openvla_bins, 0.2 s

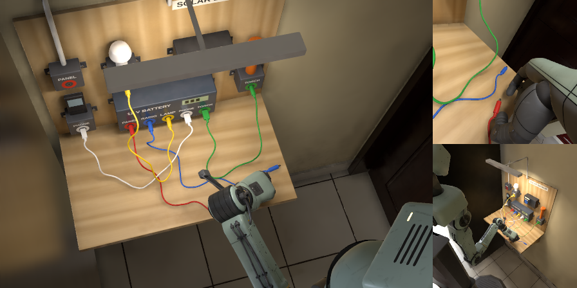R 79 138 1567, -15 33 93, 82 -49 31, 22, tips 22 28 128, 23 85 130, 8 52 89, -13 48 80. Base. Camera 2405, 7 -43 -90

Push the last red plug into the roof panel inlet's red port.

129 131 126 136 144 164 48 128 128 128 128 128 128 128 128 128 128 128 128 128 128 128
